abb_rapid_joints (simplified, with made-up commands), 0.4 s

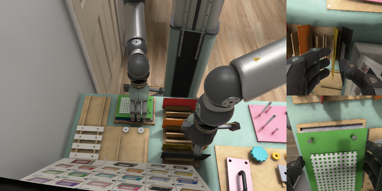R joints -17 6 -17 109 -2 -89 8, 347 -149 42, 3 0 -100, 98 21 3, 105, tips 0 -62 145, 23 61 146, 0 61 147, -23 61 147. L joints 87 15 -117 85 -63 6 -9, 499 74 166, -12 -2 -99, 97 20 -12, 16, tips 0 17 145, 23 -16 147, 0 -16 147, -23 -15 146. Torso joints 913. Base. Camera 793 0 783, -55 -17 -82, -26 96 -2
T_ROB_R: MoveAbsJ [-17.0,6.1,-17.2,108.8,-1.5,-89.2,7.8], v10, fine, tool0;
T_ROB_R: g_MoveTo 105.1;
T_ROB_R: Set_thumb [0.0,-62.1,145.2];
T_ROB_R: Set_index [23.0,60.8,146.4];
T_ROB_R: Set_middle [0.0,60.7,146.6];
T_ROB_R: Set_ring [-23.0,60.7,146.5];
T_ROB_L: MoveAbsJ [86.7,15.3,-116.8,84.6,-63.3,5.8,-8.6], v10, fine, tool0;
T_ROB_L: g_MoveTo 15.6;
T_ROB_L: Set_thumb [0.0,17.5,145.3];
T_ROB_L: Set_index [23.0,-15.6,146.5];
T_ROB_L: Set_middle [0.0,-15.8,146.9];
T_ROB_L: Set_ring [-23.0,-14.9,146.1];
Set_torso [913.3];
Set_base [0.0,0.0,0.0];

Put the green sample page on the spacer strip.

T_ROB_R: MoveAbsJ [-16.9,6.1,-17.3,107.8,-1.5,-88.3,7.9], v20, fine, tool0;
T_ROB_R: g_MoveTo 90.2;
T_ROB_R: Set_thumb [0.0,-54.7,146.8];
T_ROB_R: Set_index [23.0,59.3,147.4];
T_ROB_R: Set_middle [0.0,57.2,147.6];
T_ROB_R: Set_ring [-23.0,60.2,147.5];
T_ROB_L: Set_thumb [0.0,17.4,145.3];
T_ROB_L: Set_index [23.0,-16.1,146.5];
T_ROB_L: Set_middle [0.0,-15.9,146.8];
Set_base [-0.1,-0.1,0.0];
